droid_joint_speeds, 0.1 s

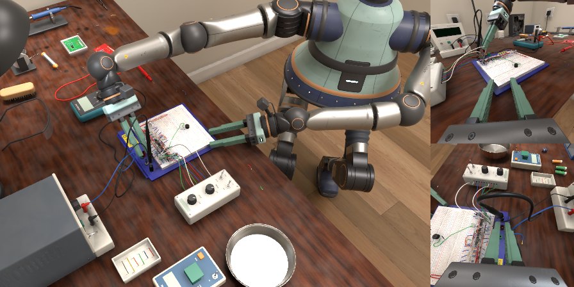R joints 83 63 -58 32 -73 93 -76, 525 -546 57, 45 49 -75, 74 -68 0, 9. L joints 76 -20 -95 61 -129 11 29, 418 -379 20, 22 -93 -28, -97 -23 0, 36. Torso joints 111. Camera 1093 -276 817, -63 -9 -77, -17 98 2

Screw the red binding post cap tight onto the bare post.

[-0.10, 0.03, 0.02, 0.14, 0.05, -0.08, 0.06, 1.00, 0.00, 0.00, 0.00, 0.00, 0.00, 0.00, 0.00, 0.55, 0.000]
